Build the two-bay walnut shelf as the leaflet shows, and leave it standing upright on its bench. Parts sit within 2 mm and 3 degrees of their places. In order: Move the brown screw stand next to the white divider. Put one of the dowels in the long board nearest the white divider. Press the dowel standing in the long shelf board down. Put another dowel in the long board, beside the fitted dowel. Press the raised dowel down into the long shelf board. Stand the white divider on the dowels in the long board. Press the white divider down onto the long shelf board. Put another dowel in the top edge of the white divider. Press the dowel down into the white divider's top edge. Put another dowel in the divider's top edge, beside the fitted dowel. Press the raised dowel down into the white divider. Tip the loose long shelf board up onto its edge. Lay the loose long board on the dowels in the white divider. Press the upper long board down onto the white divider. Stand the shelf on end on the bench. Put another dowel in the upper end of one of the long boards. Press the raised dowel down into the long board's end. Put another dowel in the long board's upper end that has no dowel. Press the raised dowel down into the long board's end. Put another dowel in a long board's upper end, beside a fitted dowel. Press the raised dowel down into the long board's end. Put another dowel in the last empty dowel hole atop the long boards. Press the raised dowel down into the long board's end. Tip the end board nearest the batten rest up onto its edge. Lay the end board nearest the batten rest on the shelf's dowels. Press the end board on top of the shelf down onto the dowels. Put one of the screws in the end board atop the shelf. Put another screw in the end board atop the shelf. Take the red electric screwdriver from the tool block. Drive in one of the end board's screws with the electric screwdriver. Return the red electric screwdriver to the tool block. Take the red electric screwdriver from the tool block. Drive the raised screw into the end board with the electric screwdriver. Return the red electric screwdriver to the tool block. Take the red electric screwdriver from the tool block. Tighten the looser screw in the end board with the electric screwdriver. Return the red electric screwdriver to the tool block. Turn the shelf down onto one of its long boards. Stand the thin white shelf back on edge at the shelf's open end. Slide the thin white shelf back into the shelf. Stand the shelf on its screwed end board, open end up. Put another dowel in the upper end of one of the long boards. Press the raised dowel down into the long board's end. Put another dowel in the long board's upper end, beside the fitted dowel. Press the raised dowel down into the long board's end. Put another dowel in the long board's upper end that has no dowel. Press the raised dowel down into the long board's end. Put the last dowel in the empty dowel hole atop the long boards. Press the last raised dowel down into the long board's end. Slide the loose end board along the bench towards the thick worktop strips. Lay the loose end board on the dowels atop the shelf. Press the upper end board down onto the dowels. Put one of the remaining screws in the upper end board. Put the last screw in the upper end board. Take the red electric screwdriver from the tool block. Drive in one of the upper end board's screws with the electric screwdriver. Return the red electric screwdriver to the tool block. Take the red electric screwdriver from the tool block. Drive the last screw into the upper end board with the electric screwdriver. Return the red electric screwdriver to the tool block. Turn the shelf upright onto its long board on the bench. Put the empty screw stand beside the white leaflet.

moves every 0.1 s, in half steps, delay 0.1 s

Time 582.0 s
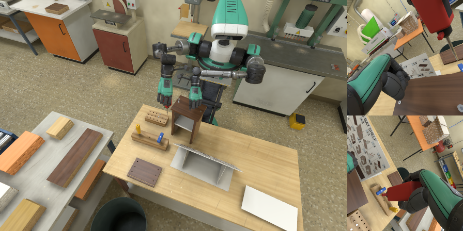C552 R495686416484598512514514402037t513521624i523578626m504569625r488562621l473566609e483669510 L536707420497595469507531595000t521456580i518455623m506456575r490460566l478461560e624660449

R438586498495468495500
R437588500492470497500
R439586500490470499500
R441586500488472500500
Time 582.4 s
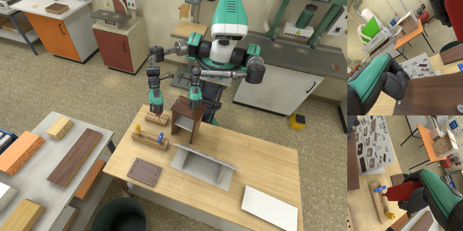C552 R481705415484599504536509407037t513521624i523578626m504569625r488562621l473566609e479679515 L536707420497595469507531595000t521456580i518455623m506456575r490460566l478461560e624660449

R443586501487476504500
R448584499487480504500e492534517
R464576501492488503500e494526511
R480568501496494503500
